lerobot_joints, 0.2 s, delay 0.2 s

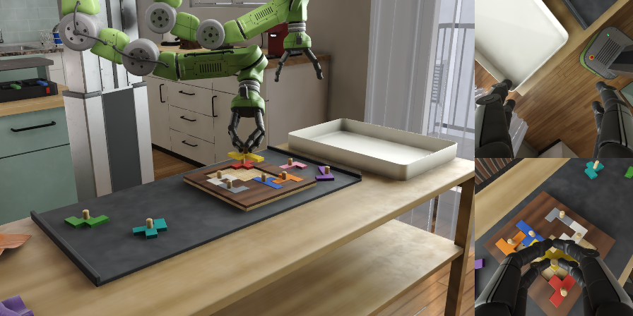R joints -38 -8 60 41 102 123 -35, 493 -59 106, 26 -52 -81, -90 -44 0, 0, tips 18 -8 146, 18 5 146, -18 13 147, -18 -12 147. L joints 38 -28 87 57 125 151 114, 401 409 216, 9 -7 -99, -85 -52 -4, 126, tips 18 74 147, 18 -74 147, -18 -74 147, -18 74 147. Torso joints 785. Base. Camera 1186 -1064 484, -55 77 -32, 82 58 -2
{"right_j1.pos": -37.7, "right_j2.pos": -7.8, "right_j3.pos": 60.2, "right_j4.pos": 40.7, "right_j5.pos": 102.1, "right_j6.pos": 123.1, "right_j7.pos": -34.8, "right_grip.pos": 0, "right_thumb_x.pos": 18.4, "right_thumb_y.pos": -8.1, "right_thumb_z.pos": 146.4, "right_index_x.pos": 18.4, "right_index_y.pos": 4.8, "right_index_z.pos": 146.0, "right_middle_x.pos": -18.4, "right_middle_y.pos": 12.8, "right_middle_z.pos": 146.7, "right_ring_x.pos": -18.4, "right_ring_y.pos": -12.2, "right_ring_z.pos": 146.8, "left_j1.pos": 37.7, "left_j2.pos": -28.3, "left_j3.pos": 86.7, "left_j4.pos": 57.4, "left_j5.pos": 124.9, "left_j6.pos": 150.7, "left_j7.pos": 114.3, "left_grip.pos": 100, "left_thumb_x.pos": 18.4, "left_thumb_y.pos": 74.0, "left_thumb_z.pos": 146.6, "left_index_x.pos": 18.4, "left_index_y.pos": -74.1, "left_index_z.pos": 146.5, "left_middle_x.pos": -18.4, "left_middle_y.pos": -74.1, "left_middle_z.pos": 146.5, "left_ring_x.pos": -18.4, "left_ring_y.pos": 74.1, "left_ring_z.pos": 146.5, "t1.pos": 785.3, "forward.pos": 0.0, "left.pos": 0.0, "turn_left.pos": 0.0}

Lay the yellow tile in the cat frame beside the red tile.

{"right_j1.pos": -40.4, "right_j2.pos": 1.3, "right_j3.pos": 50.5, "right_j4.pos": 36.5, "right_j5.pos": 105.3, "right_j6.pos": 119.5, "right_j7.pos": -27.4, "right_grip.pos": 0, "right_thumb_x.pos": 18.4, "right_thumb_y.pos": -5.8, "right_thumb_z.pos": 145.4, "right_index_x.pos": 18.4, "right_index_y.pos": 0.0, "right_index_z.pos": 144.3, "right_middle_x.pos": -18.4, "right_middle_y.pos": 6.1, "right_middle_z.pos": 144.4, "right_ring_x.pos": -18.4, "right_ring_y.pos": -5.3, "right_ring_z.pos": 144.5, "left_j1.pos": 37.7, "left_j2.pos": -28.4, "left_j3.pos": 86.8, "left_j4.pos": 57.5, "left_j5.pos": 124.9, "left_j6.pos": 150.7, "left_j7.pos": 114.3, "left_grip.pos": 100, "left_thumb_x.pos": 18.4, "left_thumb_y.pos": 74.0, "left_thumb_z.pos": 146.6, "left_index_x.pos": 18.4, "left_index_y.pos": -74.1, "left_index_z.pos": 146.5, "left_middle_x.pos": -18.4, "left_middle_y.pos": -74.1, "left_middle_z.pos": 146.5, "left_ring_x.pos": -18.4, "left_ring_y.pos": 74.1, "left_ring_z.pos": 146.5, "t1.pos": 785.4, "forward.pos": 0.0, "left.pos": -0.1, "turn_left.pos": 0.0}
